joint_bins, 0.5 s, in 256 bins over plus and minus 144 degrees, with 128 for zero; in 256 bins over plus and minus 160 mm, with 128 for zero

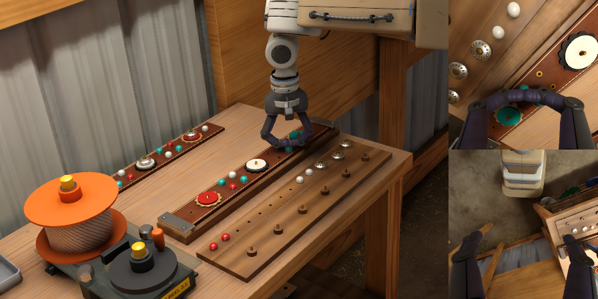R joints 136 -11 -99 90 -69 44 106, 284 15 303, 0 0 -100, 0 100 0, 126, tips 0 -74 146, 0 74 147. L joints 89 37 -112 67 -68 8 12, 453 378 33, 0 0 -100, 34 94 0, 0, tips 0 7 126, 0 -4 126. Torso joints 577. Base. Camera -618 887 717, 83 -28 -49, -37 -92 -11

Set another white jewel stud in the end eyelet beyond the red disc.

128 128 129 129 128 127 129 255 128 128 128 128 128 128 133 136 128 144 126 125 134 50 128 147 135 128 102 138 129 128 128 128
